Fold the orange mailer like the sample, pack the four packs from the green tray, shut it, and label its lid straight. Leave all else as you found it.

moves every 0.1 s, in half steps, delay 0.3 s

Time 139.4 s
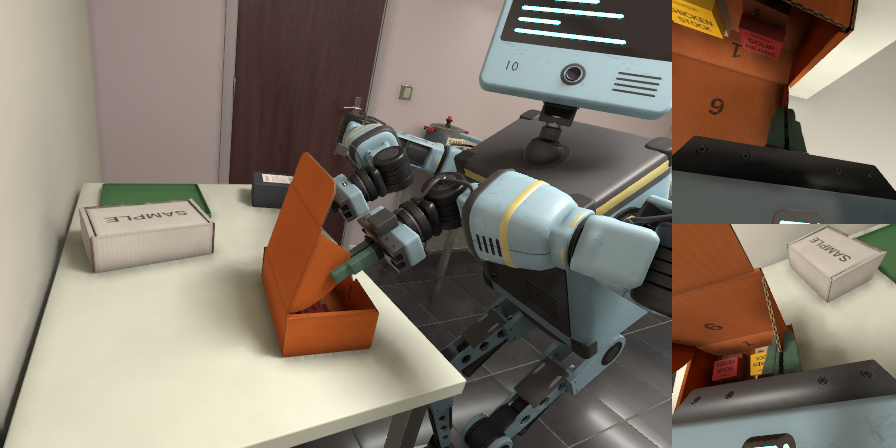C522 R493575425419553474469501595002e521541515 L510574379422553467540502408002e598534336

R510526501489500524500e503476477 L508522503487500526500
R510524501491498521500e513420458 L506518503489500522500
R506522501494498515500e524400438 L504516501490500517500
R504516501497498508500e522432451 L500512502495500509500
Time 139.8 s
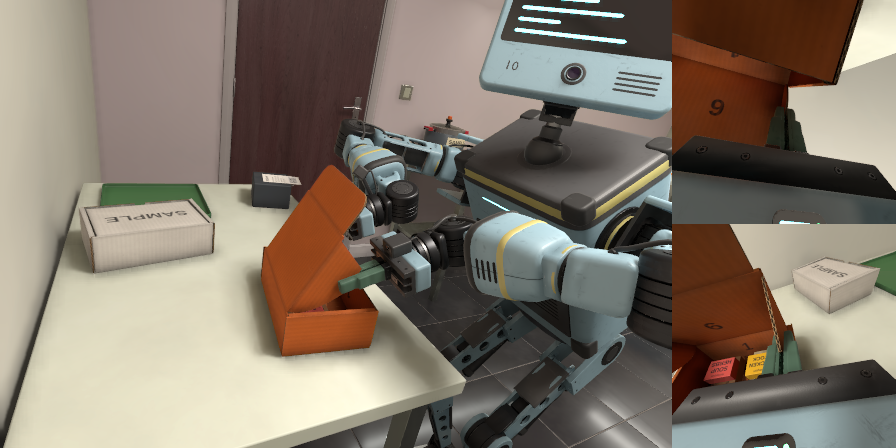C522 R496579426409529469468502595002e520546514 L513579380411529464538503408002e598541334

Re510470483
R500508500
L498502500
L498502500497500496512
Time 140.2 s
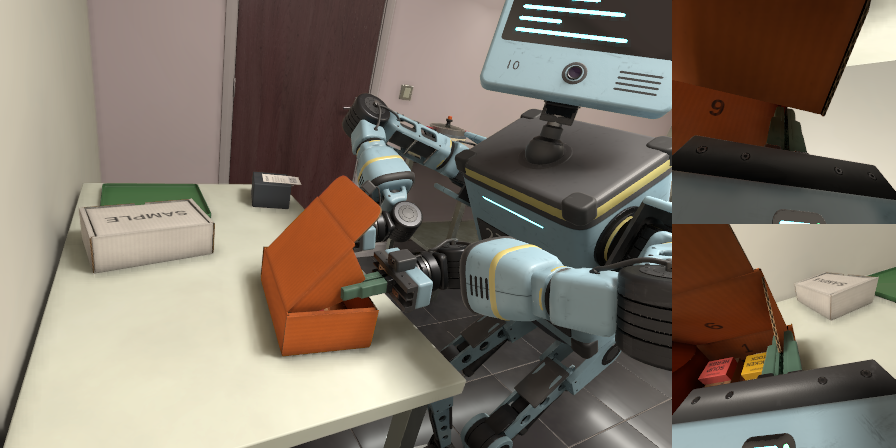C522 R497581426407516468468501595002e524530504 L514581380408516463538504407002e596546335

hold
hold
hold
L500500500
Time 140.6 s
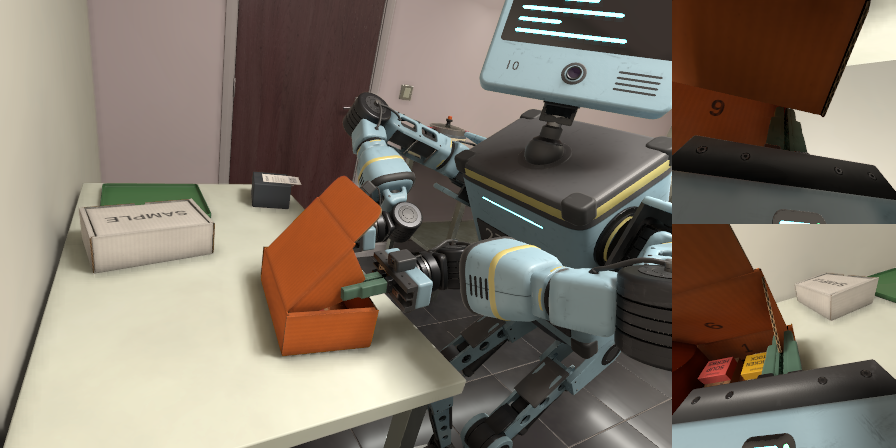C522 R497581426407515468467501595002e524529503 L514581380408516463537503407010e596546335

L517498506
L540492513
L561488522e504492497
L574486527e500486502
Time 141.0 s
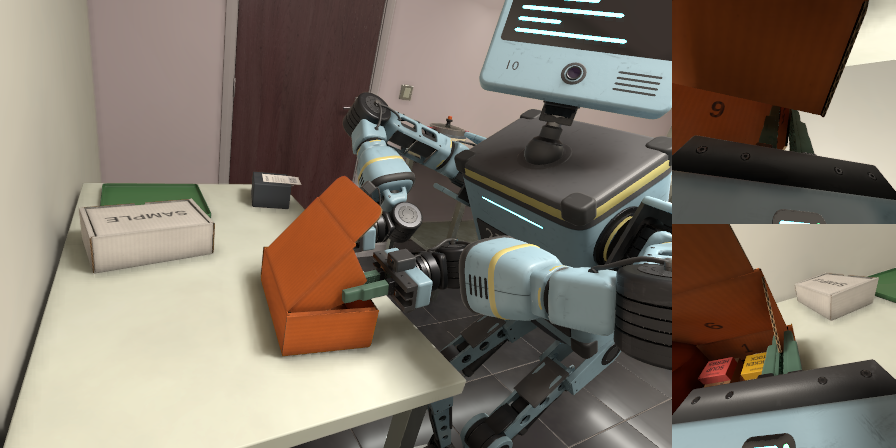C522 R497581426407515468467501595002e524529503 L515582380409517463538502407014e596546335

L557486503503500492500
L528486466506500483540
L510484440501506478540
L503482433495514474540e596460449
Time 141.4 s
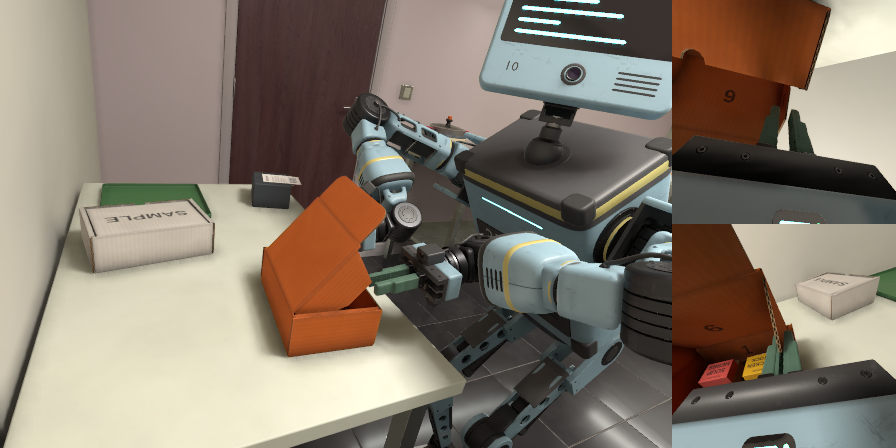C522 R497581426407515467467502594002e524529504 L528579385409518464537502407014e597544335

L496472440490520473540e597456457
L490462453488524473500
L486460468487526476500
L486460484485526476500
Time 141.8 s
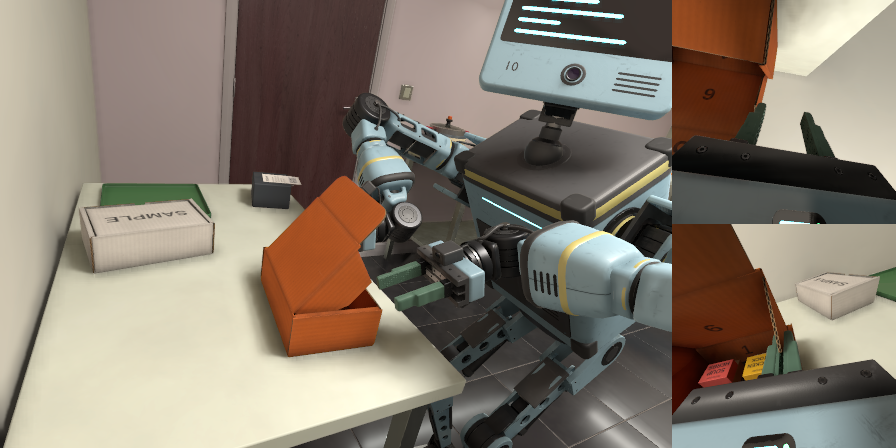C522 R497581426407515467467502594002e524529504 L531575372411533469531494405057e612538325

L485456492485524476500e524480497
L483450492487524476500e512494498
L481448492487526476500e502498500
L481446494487526476500e493490505
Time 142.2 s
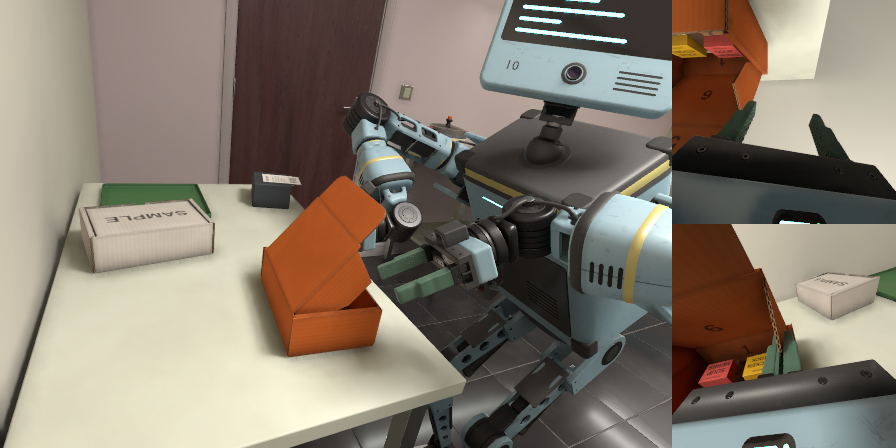C522 R497581426407515467467502594002e524529503 L528566367414547482509480402075e627530321

L481448496487526476500e481486511
L481446496485526476500e474482516
L482450498485526476500
L482454504487526476500
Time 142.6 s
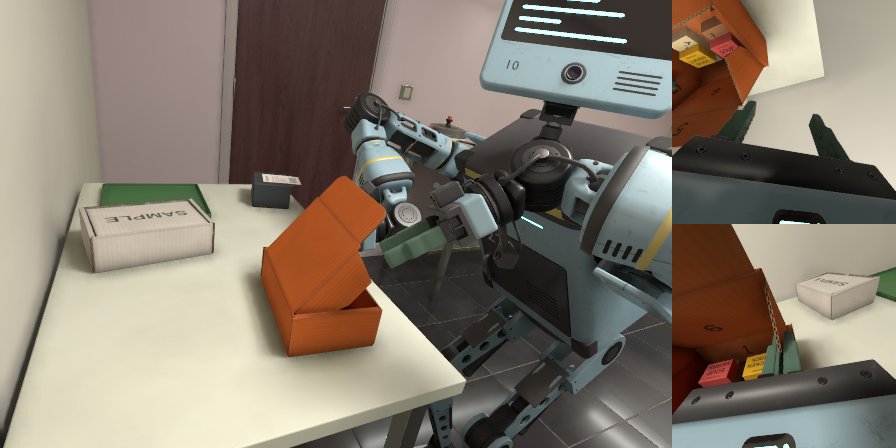C522 R497581426407515467467502594002e524529503 L524554365421561493486471405075e628529321

L482464514487526476500e453480528
L483474524485526476500e446488531
L482488535485526476500
L481498543487526478500
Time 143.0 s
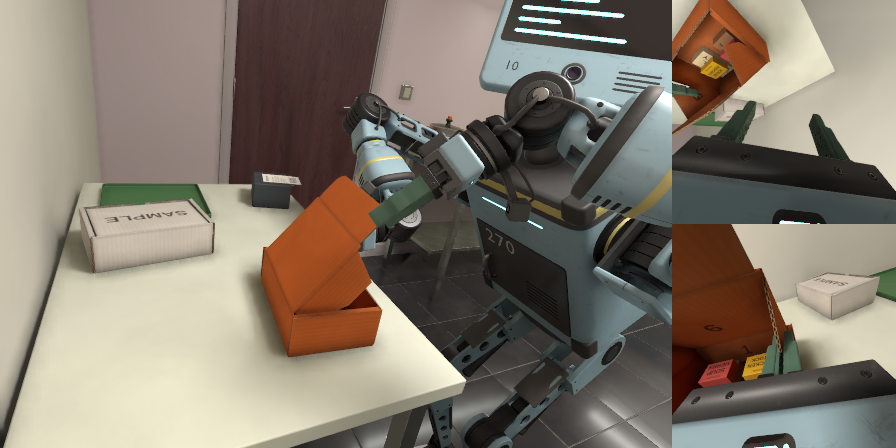C522 R497581426407515467467502594002e524529503 L520543366433574501462466414075e621523325

L482504551487526478500
L483506555485526476500
L483508557485526476500
L483508555487524478500
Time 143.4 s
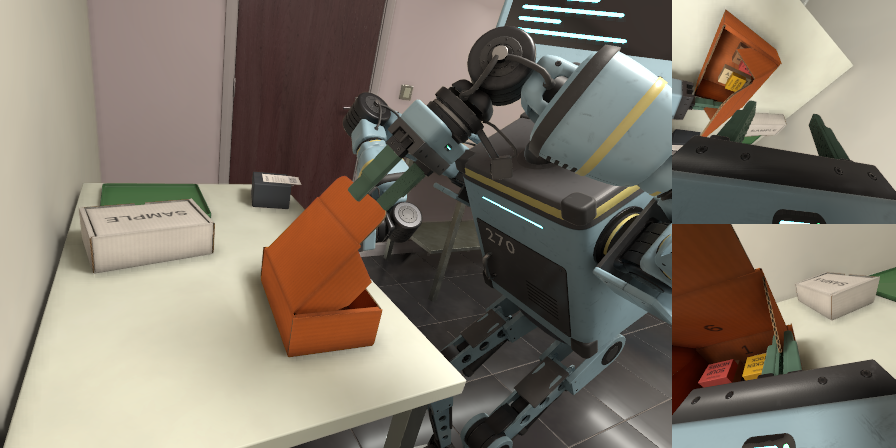C522 R497581426407515467467502594002e524529503 L516540374448585504440467428075e609520334

L483508555487524478500
L483508557487526478500e448482577
L481508555485526478500
L483506553485524478500
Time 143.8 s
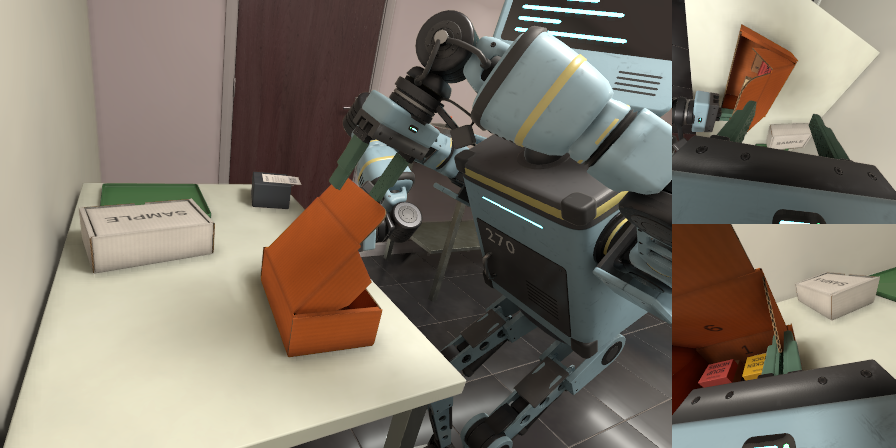C522 R497581426407515467467502594002e524529503 L513542386465594503421472445075e596517346

L486506546489520479500
L490506534492516485500e476494566
L494504517495508493500
L497500506498502498500
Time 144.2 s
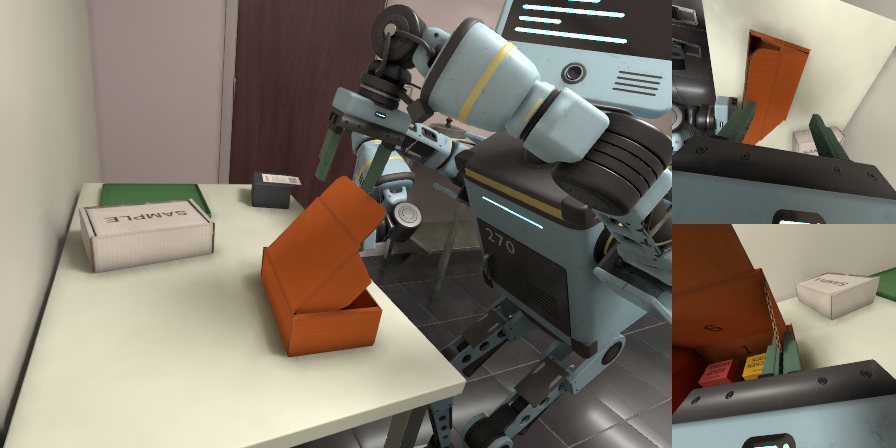C522 R497581426407515467467502594002e524529503 L509543398482598498408483464075e585515365

hold
hold
hold
hold
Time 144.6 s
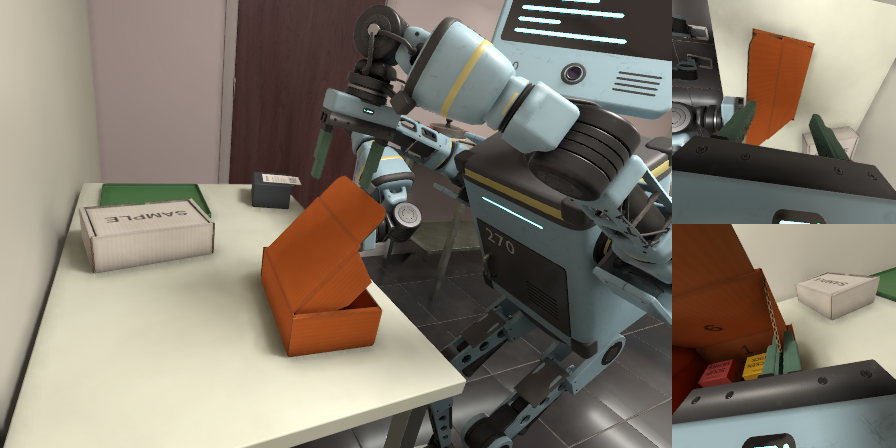C522 R497581426407515467467502594002e524529503 L508543402487599496406487469075e582514374

hold
L498500498
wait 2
L506528503500496500500
L515554508500492498500
L519556510501494496500
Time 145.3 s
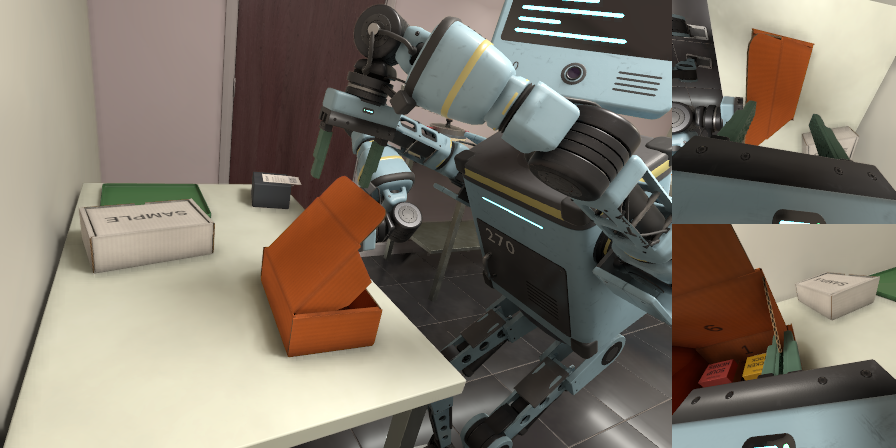C522 R497581426407515467467502594002e524529503 L508543402487599496406486469075e582514374

L519548510503498496500
L513548506503500494500
L507550505501500494500
L498550502501500494500e497518492
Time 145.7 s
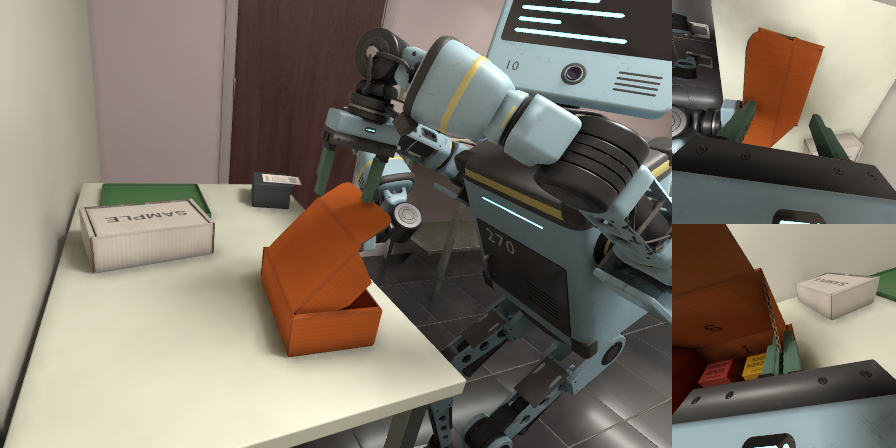C522 R497582426407515467467502594002e524529503 L511551403489599496407488466075e582517369

L492550499503500496494
L485546496503500496500
L481542492502500498486
L481532494497500506500
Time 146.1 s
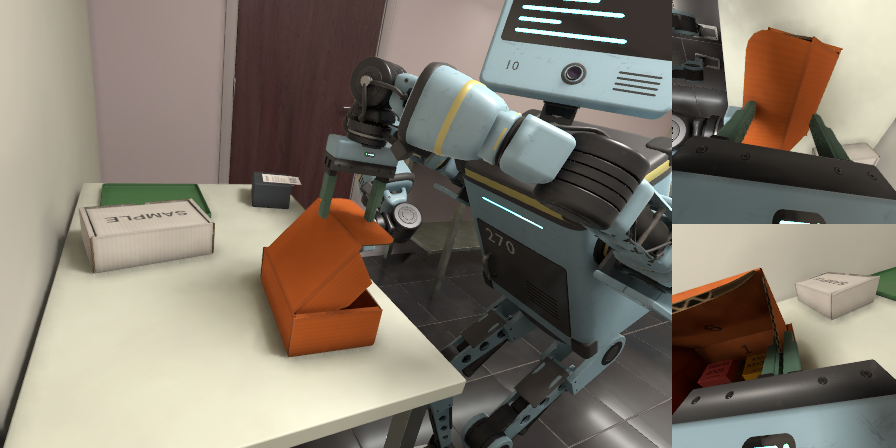C522 R497582426407515467467502594002e524529503 L513561404494600497406493466076e581521366

L481522494492500517486
L481518494491500525500
L483516494490500530490
L483512494488498532487
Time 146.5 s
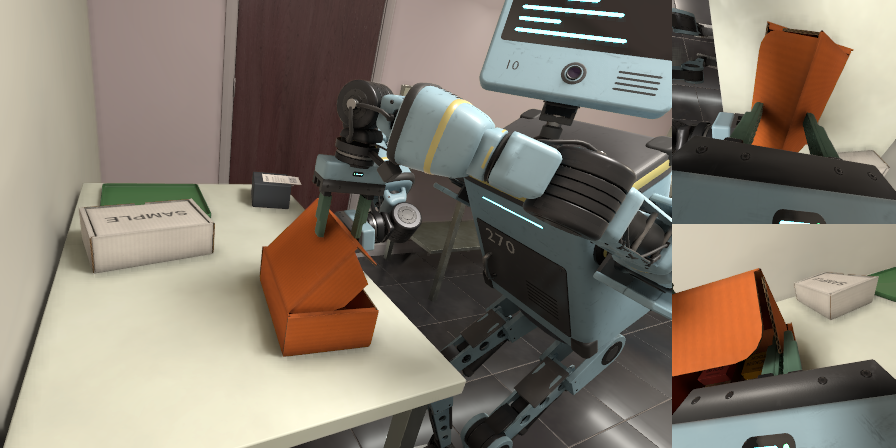C522 R496582426407516468468501595002e524529503 L511568403494600498406494466056e580525366

L483510494488498532490e519486477
L483508492488500532490e518484482
L485506494488500530490
L489504495492500519500
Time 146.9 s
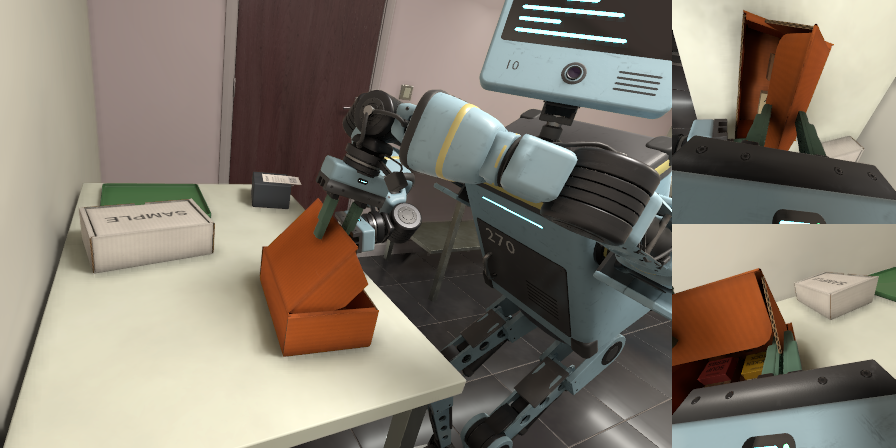C522 R496582426407516468468501595002e524529503 L507570402473596490410471467033e583524360

hold
hold
hold
R500500500500500500500
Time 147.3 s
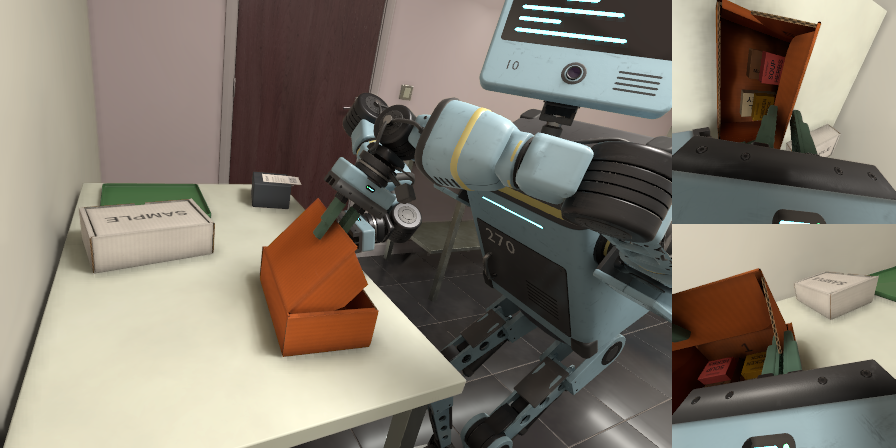C522 R496582426407516468468501595002e524529503 L505570401454587483418451470020e586521357

hold
hold
hold
R500500500500500500512
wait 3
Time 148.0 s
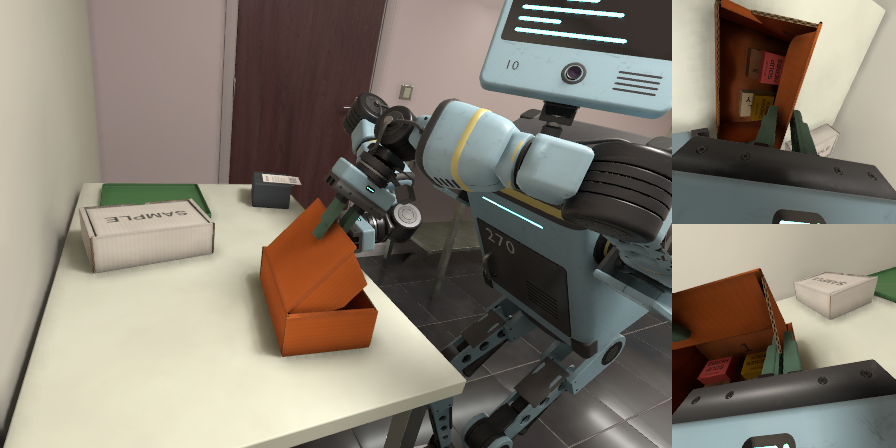C522 R496582426407516468468500595002e524529503 L505570401454587483418451470019e586521357

hold
L500500500
hold
hold
hold
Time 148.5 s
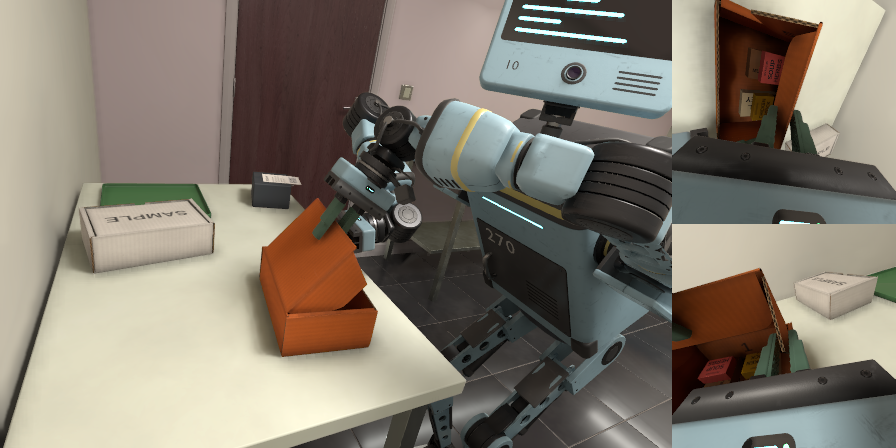C522 R496582426407516468468500595014e524529503 L505570401454587483418451470020e586521357

hold
R523498509500500498500
R549494520497500496500 L500502500500500502500
R568488525e502490500 L506508501497504510500
R570484529500500498500e505486495 L513516504492506519504
R537486539503500492500e504482528 L517524506491504521500
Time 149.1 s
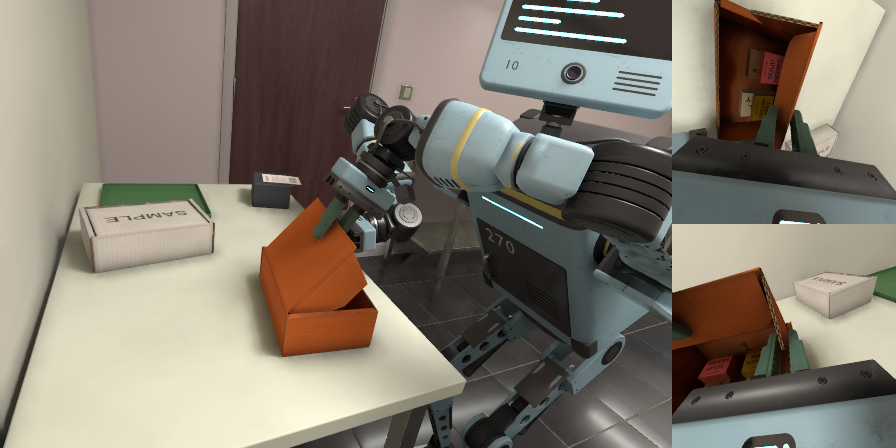C522 R498582427407517468468501595014e524529503 L505570401454587483418451470020e586521357

R493488553506500483510e504474576 L519528508493502521506
R458488568509500475500e510476620 L519534508492500519500
R448490577510500470500e512504652 L519538508494500517505
R446492578511496478500e516534653 L515536508496500513500
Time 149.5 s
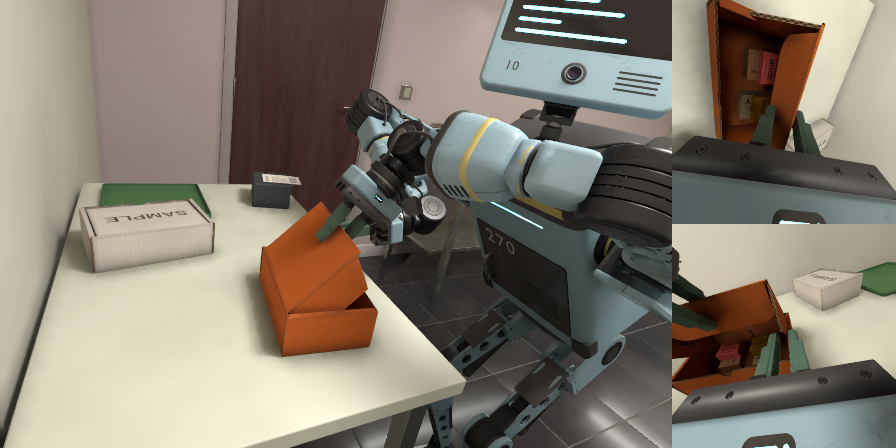C522 R511579434407520468468502595014e525526506 L507573402443580481424440475025e588520354

R447494573515492490500e523546632 L513532506499500504503
R449494569520486501500e531548617 L510522503504500487500
R451494569525482509500e540542604 L508510501509500473504
R449494573528480512500e548548603 L506502501512500466500
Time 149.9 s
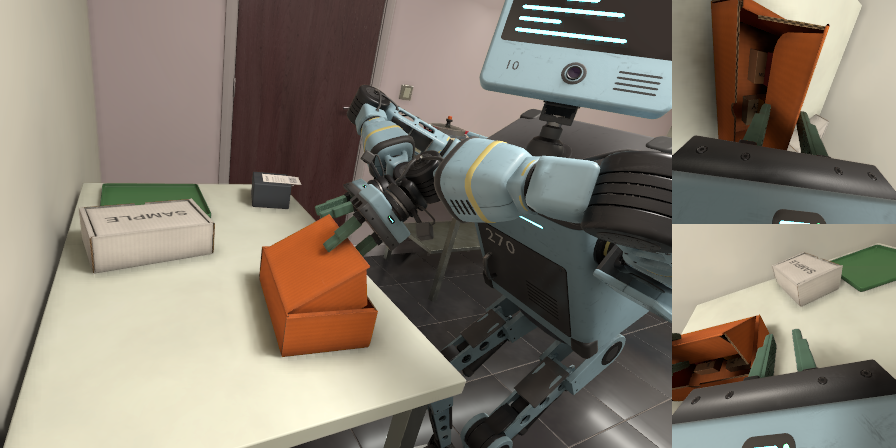C522 R501576450413539469467501594024e528527536 L512579403433571478433429477038e588522352

R446496578528478514500e557550597 L506502503511500464507
R444496580528478514500e562548587 L508502503511500464500
R446494580528478514500e562544573 L513502504512500466525
R446494580530478514500 L521506507511500472500
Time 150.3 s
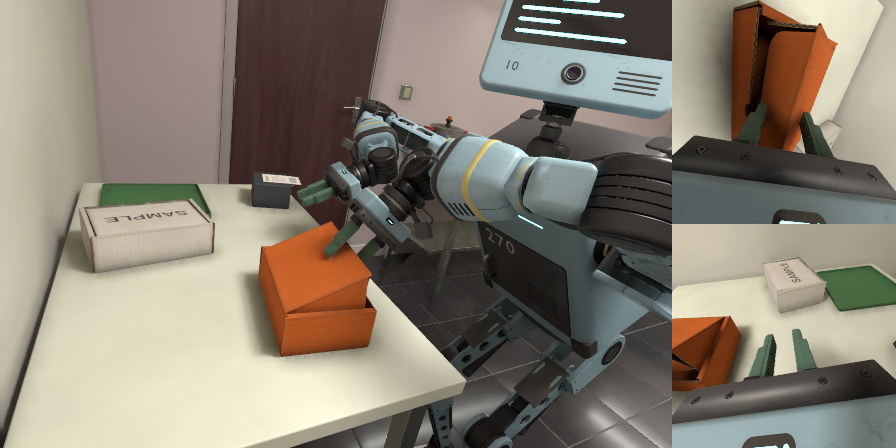C522 R491575464415541467458486589024e536537560 L513582404442579481425439475047e588522352

R448494579530478514500 L525514509507500479515
R454494577528480512500 L523524507
R462496578528480512500 L517532506
R484500581528478514500 L510536503
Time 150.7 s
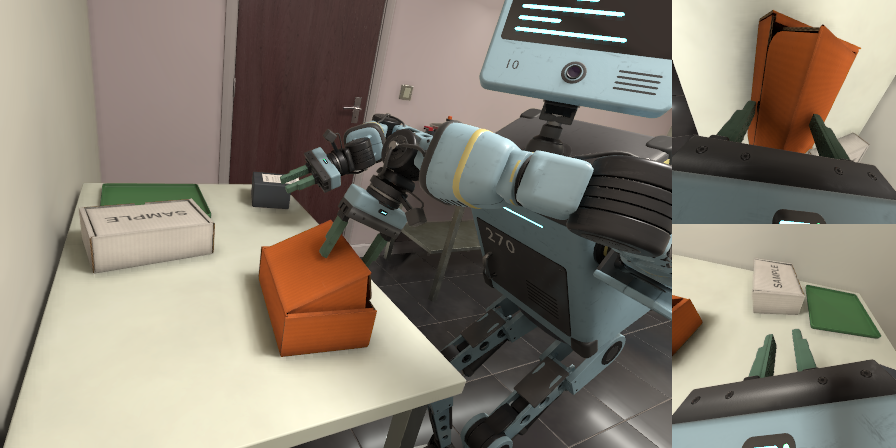C522 R477574484417540461446459574024e550546577 L517582405466593489412464470080e586524354

R507504582528478514500 L504534501
R529508581530478514500 L502534500
R543512579530478514500 L500534498
R549514580530478512500 L500526498
